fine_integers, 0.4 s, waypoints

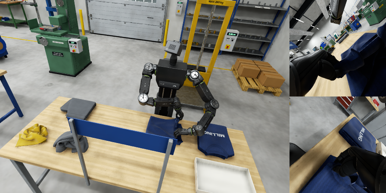R 280 134 94, -1 -28 -96, 1 96 -28, 2, tips 13 34 103, 18 49 105, 3 49 105, -10 45 102, -23 46 92. L 495 135 95, -1 -41 -91, 1 91 -41, 3, tips 13 -35 103, 18 -51 105, 3 -50 105, -11 -46 103, -23 -46 91. Base. Camera 1479 -18 1155, -80 -12 -58, -20 98 7
28030,13427,9388,-128,-31052,4406,211,1350,3425,10325,1829,4917,10521,331,4874,10470,-1017,4499,10245,-2316,4571,9176,49516,13527,9507,-137,-30666,6651,278,1339,-3522,10264,1757,-5113,10519,303,-5006,10480,-1063,-4580,10259,-2292,-4645,9141,0,0,0

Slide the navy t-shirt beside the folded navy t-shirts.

28048,15214,4480,-111,-30851,5905,0,1443,5032,9567,1719,3816,10135,315,4466,10282,-1047,4468,10194,-2308,4567,9177,49630,15547,4594,-151,-30182,8517,0,1439,-4944,9650,1666,-4068,10161,363,-4539,10260,-1047,-4556,10218,-2292,-4640,9142,3,18,1
